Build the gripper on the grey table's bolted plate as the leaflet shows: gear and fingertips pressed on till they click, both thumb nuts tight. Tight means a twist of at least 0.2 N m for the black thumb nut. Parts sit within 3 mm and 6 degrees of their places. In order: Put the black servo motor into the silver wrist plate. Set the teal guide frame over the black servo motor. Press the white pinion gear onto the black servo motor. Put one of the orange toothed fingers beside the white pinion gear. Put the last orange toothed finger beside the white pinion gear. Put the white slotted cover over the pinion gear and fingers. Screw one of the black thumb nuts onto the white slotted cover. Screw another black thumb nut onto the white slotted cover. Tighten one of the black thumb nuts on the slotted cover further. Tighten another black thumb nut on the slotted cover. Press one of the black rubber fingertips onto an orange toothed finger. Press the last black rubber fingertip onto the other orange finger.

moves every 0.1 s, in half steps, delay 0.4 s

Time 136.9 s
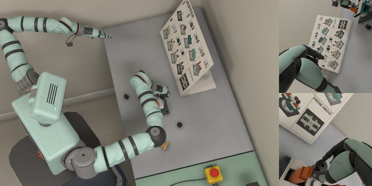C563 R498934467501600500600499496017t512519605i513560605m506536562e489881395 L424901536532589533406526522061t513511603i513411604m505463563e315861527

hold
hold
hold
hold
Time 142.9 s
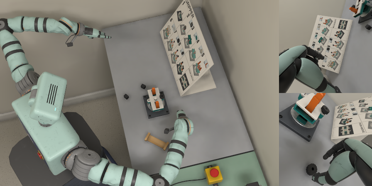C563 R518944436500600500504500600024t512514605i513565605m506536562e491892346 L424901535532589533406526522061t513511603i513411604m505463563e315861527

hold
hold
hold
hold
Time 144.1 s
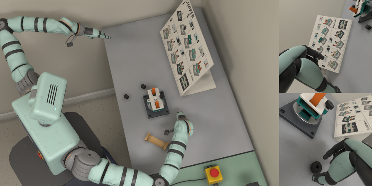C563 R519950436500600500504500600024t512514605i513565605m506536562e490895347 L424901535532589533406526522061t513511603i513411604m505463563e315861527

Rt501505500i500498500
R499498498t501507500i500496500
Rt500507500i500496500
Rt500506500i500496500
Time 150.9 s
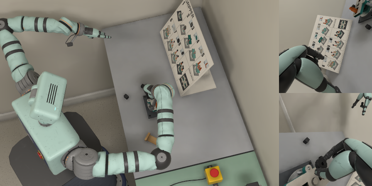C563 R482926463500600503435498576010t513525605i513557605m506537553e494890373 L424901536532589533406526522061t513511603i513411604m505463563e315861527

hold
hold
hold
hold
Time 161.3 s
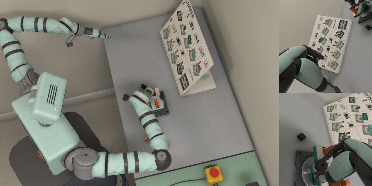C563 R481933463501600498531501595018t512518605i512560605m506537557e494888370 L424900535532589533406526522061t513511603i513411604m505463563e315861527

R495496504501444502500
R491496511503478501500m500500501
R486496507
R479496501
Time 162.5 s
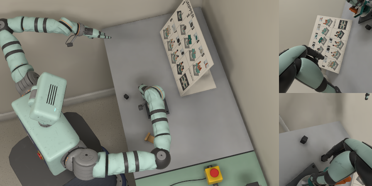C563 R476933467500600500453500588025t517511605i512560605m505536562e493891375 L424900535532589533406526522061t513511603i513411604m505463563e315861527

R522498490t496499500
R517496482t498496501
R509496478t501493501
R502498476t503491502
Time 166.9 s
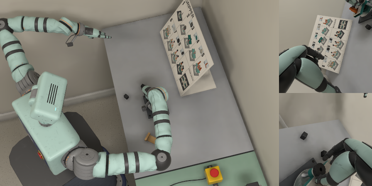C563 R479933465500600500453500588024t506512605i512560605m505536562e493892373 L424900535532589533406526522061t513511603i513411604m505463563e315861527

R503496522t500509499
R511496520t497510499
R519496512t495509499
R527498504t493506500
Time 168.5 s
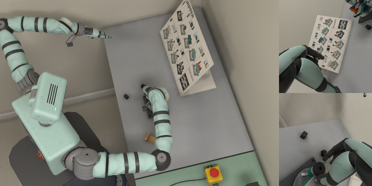C563 R480933465500600500453500588023t508513605i512560605m505536562e493892373 L424900535532589533406526522061t513511603i513411604m505463563e315861527

Rt501506499
Rt501506499
Rt501504500
Ri500501500
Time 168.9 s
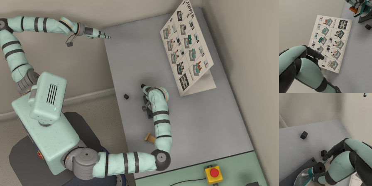C563 R480934465500600500453500589022t512514605i512560605m505536562e493892373 L424901535532589533406526522061t513511603i513411604m505463563e315861527

hold
hold
hold
Rt500504500
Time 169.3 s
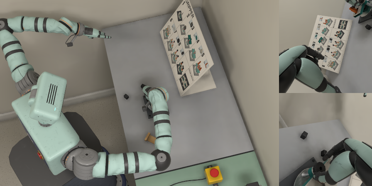C563 R480934465500600500453500589019t513517604i512560605m505537563e493892373 L424901535532589533406526522061t513511603i513411604m505463563e315861527

hold
hold
hold
Rt500504499
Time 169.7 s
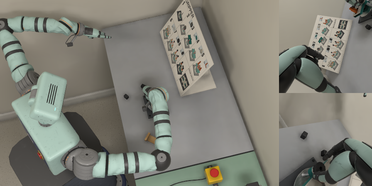C563 R480934465500600500453500589019t513517605i512561605m505537563e493892373 L424901535532589533406526522061t513511603i513411604m505463563e315861527

hold
hold
hold
hold
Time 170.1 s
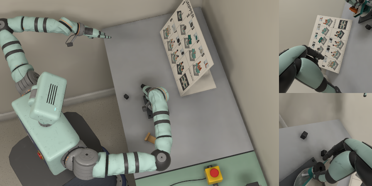C563 R480934465500600500453500589019t513517605i512561605m505537563e493892373 L424901535532589533406526522061t513511603i513411604m505463563e315861527

hold
Rt501504499
hold
hold
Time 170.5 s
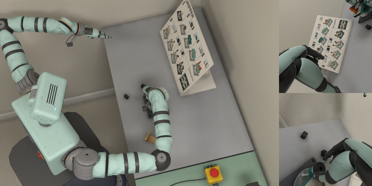C563 R480934465500600500453500589019t512517605i512561605m505537563e493892373 L424901535532589533406526522061t513511603i513411604m505463563e315861527

hold
hold
Rt501505499
Rt501505500
hold
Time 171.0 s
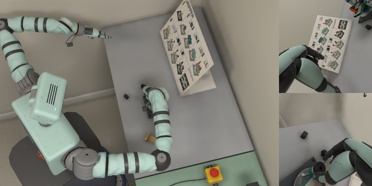C563 R480934465500600500453500589020t512517604i512561605m505537563e493892373 L424900535532589533406526522061t513511603i513411604m505463563e315861527

hold
Rt500504500
hold
hold
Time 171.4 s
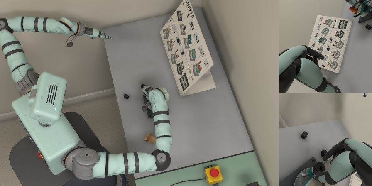C563 R480934465500600500453500589019t513518604i512561605m505537563e493892373 L424901535532589533406526522061t513511603i513411604m505463563e315861527

Rt500503499
hold
hold
Rt500504499
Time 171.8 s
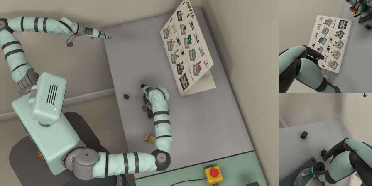C563 R480934465500600500453500589019t513518605i512561605m505537563e493892373 L424901535532589533406526522061t513511603i513411604m505463563e315861527

Rt501504499
hold
hold
Rt501505500
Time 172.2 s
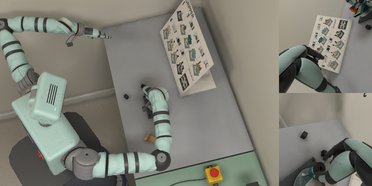C563 R480934465500600500453500589019t512517604i512561605m505537563e493892373 L424901535532589533406526522061t513511603i513411604m505463563e315861527

hold
hold
hold
hold
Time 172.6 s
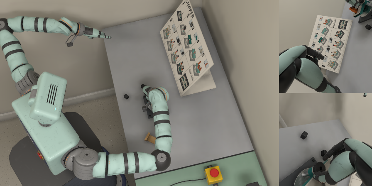C563 R480934465500600500453500589019t513518604i512561605m505537563e493892373 L424901535532589533406526522061t513511603i513411604m505463563e315861527

hold
hold
Rt500504499
Rt500503499
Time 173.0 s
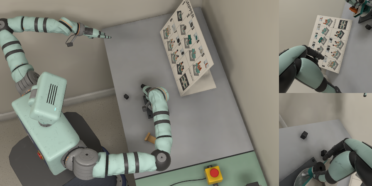C563 R480934465500600500453500589019t513518605i512561605m505537563e493892373 L424901535532589533406526522061t513511603i513411604m505463563e315861527

hold
hold
R489498498
R480498498t500504500
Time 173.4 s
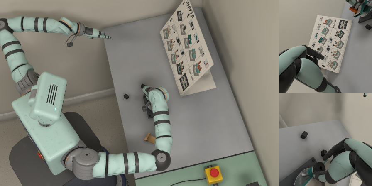C563 R480934465500600500453500589019t513518605i512561605m505537563e493892373 L424901535532589533406526522061t513511603i513411604m505463563e315861527

R478498503
R478496510t502506500
R483496518t502508499
R491498524
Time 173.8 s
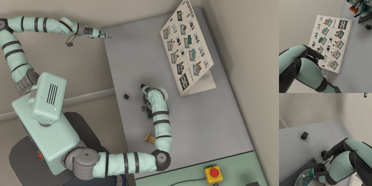C563 R479934465500600500453500589020t511516604i512561605m505537563e493892373 L424901535532589533406526522061t513511603i513411604m505463563e315861527

R501498523t498509499
R511496520t495507499
R521498512t494504499
R524498502t495500499
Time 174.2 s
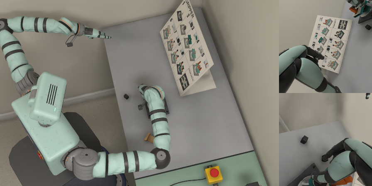C563 R475934468500600500454500589021t516516605i512561605m505537563e493892375 L424900535532589533406526522061t513511603i513411604m505463563e315861527

R522498490t496497500
R517496482t499495501
R519498475t500492502
R519498468t502490502
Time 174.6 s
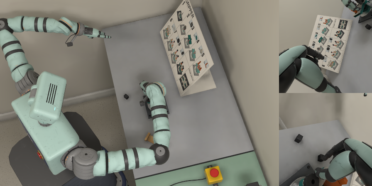C563 R478934472500600500453500589011t513525603i512561605m505537563e492893379 L424901536532589533406526522061t513511603i513411604m505463563e315862527

R503498465t503490502
R485498469
R483498482t501499500
Rt500501499
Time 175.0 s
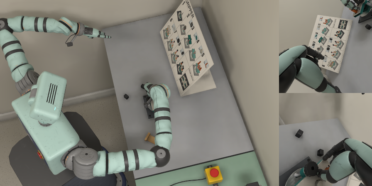C563 R483934468500600500453500589013t510523604i512561605m505537563e493893377 L424901536532589533406526522061t513511603i513411604m505463563e315861527

hold
R499498498t500501500
R499496496500498500500t500501500i500499500
R501496496500474500500t501504500i501496500m500500499
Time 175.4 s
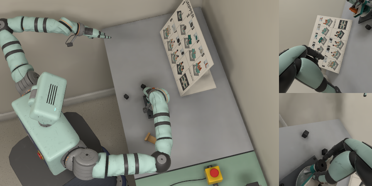C563 R481934463500600500454500589020t513516605i512561605m505537563e493892371 L424900535532589533406526522061t513511603i513411604m505463563e315861527

R499498498500450500500t500501500i500499500m500500499
R499498498500462500500t500506500i500494500m501500500
R499498498500486500500t500504500i500496500m500500501
Rt500504500i500496500
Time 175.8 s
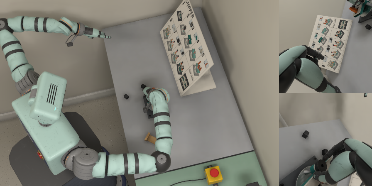C563 R481934463500600500446500584017t513518604i513560605m505537562e493893373 L424900535532589533406526522061t513511603i513411604m505463563e315861527

R499496496500506500500t500499500i500496500
R499498498500544500500t500503499i500497499
R499498498500586500500t501511497i502490497m500500498
R499498496500604500500t502518495i502485495m500500497
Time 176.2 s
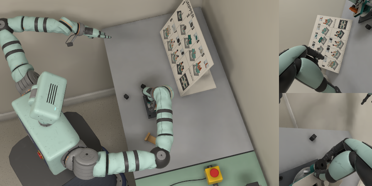C563 R481934463500600500432500574012t513521605i513556605m505536562e493894376 L424901536532589533406526522061t513511603i513411604m505463563e315861527

R497498497502608499500t503519494i503483494
R497496497502610499500i502483494m500500497
R497496499502610499500m500500497
R498496501502610499500t505517495
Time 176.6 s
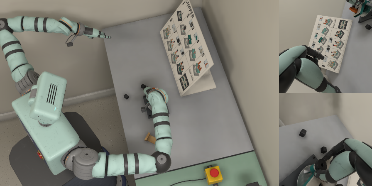C563 R481934463500600499470501595011t512522604i513555605m505537562e494891371 L424901535532589533406526522061t513511603i513411604m505463563e315861527

R498496501502610499500m500500497
R498496501499610498500
R500496500499606498500t505515496i502486496
R499496498501568496500t503506499i501495499m500500501
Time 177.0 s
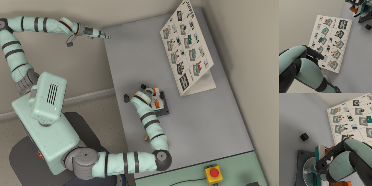C563 R481934463499600499551501586010t510523604i513554605m505537558e494886371 L424901535532589533406526522061t513511603i513411604m505463563e315861527

Rt502500500i500501500
Rt503499500i500501500
R500496494t503498500i499502500
R501496496500500500500t502498500i499502500
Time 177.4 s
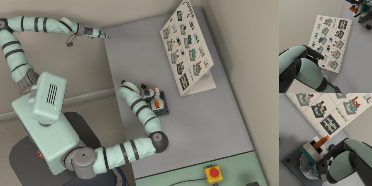C563 R481934464499600500597501526010t508523604i513554605m505537556e492881389 L424901536532589533406526522061t513511603i513411604m505463563e315861527

Rt502498500i500502500
R499496498500498500500t501498500
Rt501499500
Rt501499500m500500502
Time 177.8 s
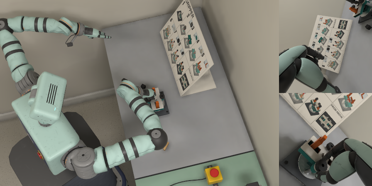C563 R481934463500600500598500522014t509521604i513557605m505537557e491879391 L424901535532589533406526522061t513511603i513411604m505463563e315861527

Rt502500500i500501500m500500504
R499498496500496500500m500500504
R499498496500464500500m500500502
R499498496500428500500m500500502
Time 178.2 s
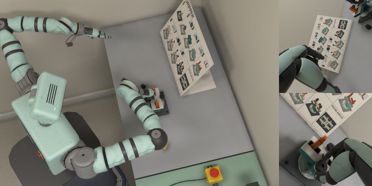C563 R481934464500600500597500523016t510519604i513559605m505537557e491879391 L424901536532589533406526522061t513511603i513411604m505463563e315861527

R501498496500412500500
R501496496501406502500
R499496498501404502500
R497496499502406499500t501500501
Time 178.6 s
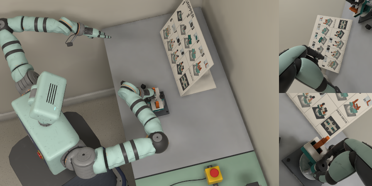C563 R481934464500600500591500541017t512519604i513560605m505536561e492881388 L423901536532589533406526522061t513511603i513411604m505463563e315861527

R499496498503406501500
R499496498503406501500
R502496499503406501500
R500496500503412501500t500503500i500498500
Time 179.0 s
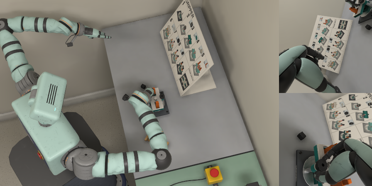C563 R481934463501600498534501594017t512519604i513560605m505536562e494888370 L424900535532589533406526522061t513511603i513411604m505463563e315861527

R498496501503442503500t500506500i500495500
Rt500506500
Rt500501500i500495500
Ri500495500
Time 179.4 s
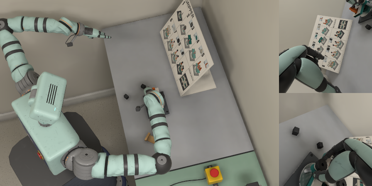C563 R481934463501600499472501596017t513519605i513560605m505536562e494889368 L424901535532589533406526522061t513511603i513411604m505463563e315861527

Rt501515496i502488497
Rt503529489i504475489m500500498
Rt503529489m500500497
R499496496500502500500t502521493i501484494
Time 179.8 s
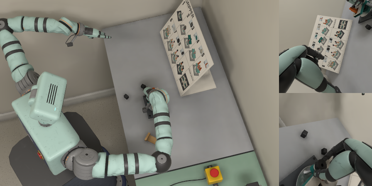C563 R481934463500600500456500590013t513521605i513556606m505536562e494891371 L424900535532589533406526522061t513511603i513411604m505463563e315861527

R497496497500516500500m500500497
R497496497500534500500
R497496499499544498500t504522493i503482493m500500497
R497496499499546498500t507526491i504478491
R497496499500546500500t509529488i505474488m500500497
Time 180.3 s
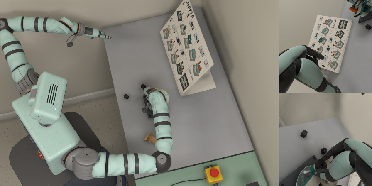C563 R481934463499600500459500591010t512523605i513554605m505536559e494891370 L424901535532589533406526522061t513511603i513411604m505463563e315861527

R499496498503544501500t511533486i505472486
R499496498502528499500t513536482i506469483m500500498
R499496498500510500500t514539480i506467481m500501498
hold
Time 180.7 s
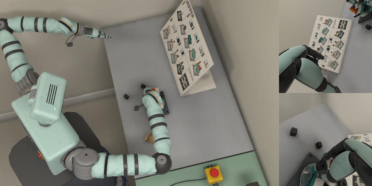C563 R481934463500600499490501600009t507523604i514554605m506537556e494888368 L424901535532589533406526522061t513511603i513411604m505463563e315861527

Rt515539479
R499496498500504500500t516539479i506467481
R497496499500516500500
R497496499500528500500
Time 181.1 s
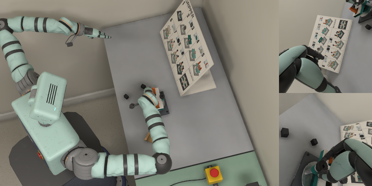C563 R481934463500600500507500600009t506524604i514553605m506537553e494886368 L424901535532589533406526522061t513511603i513411604m505463563e315861527

R498496501500536500500
R498496501500536500500
R499496498500524500500t518539478
hold
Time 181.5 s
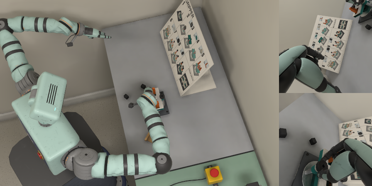C563 R481934463500600500517500598009t506524604i514553605m506538553e494886368 L424901535532589533406526522061t513511603i513411604m505463563e315861527

hold
hold
R499496498499516498500t520539478
R500496500499532498500
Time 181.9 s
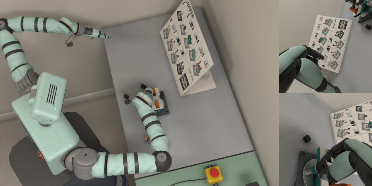C563 R481934464499600500534500594009t505524604i514553605m506538553e494886370 L424901535532589533406526522061t513511603i513411604m505463563e315861527

R498496501500538500500
R497496499500536500500
R497496499500524500500t520540477i506468482
hold
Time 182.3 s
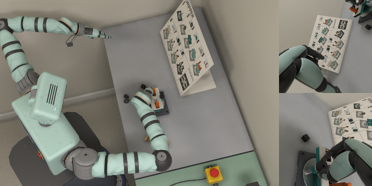C563 R481934464500600500541500591009t506524604i514553605m506538553e494886371 L424901535532589533406526522061t513511603i513411604m505463563e315861527

R501496497t513538478
Rt494516491i507468481
Rt491499505 L498492488502500499500
Rt492496506i506474483
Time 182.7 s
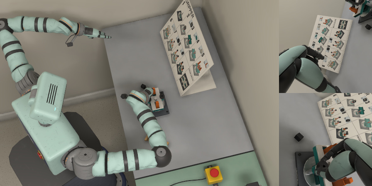C563 R480934464500600500558500581003t520530603i514552605m506538553e494885375 L424901536532589533406526522061t513511603i513411604m505463563e315861527

Rt493498504
Rt493498503i507472482
R497496484500496500500t494496504i506474484
R497496484500492500500t492485509i502487493m500500503
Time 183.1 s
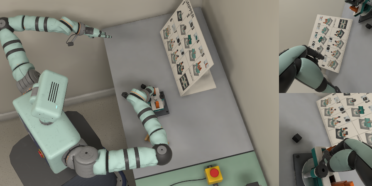C563 R481934466500600500559500581000t524560589i514544603m506538553e494885375 L424901536532589533406526522061t513511603i513411604m505463563e315861527

R499496484500488500500t492469514i499506500m500498505
R500496483500486500500t492464515i498515501m500499508
R501496485500488500500t494469511i498514501 L498494494
Rt493466509i499511501
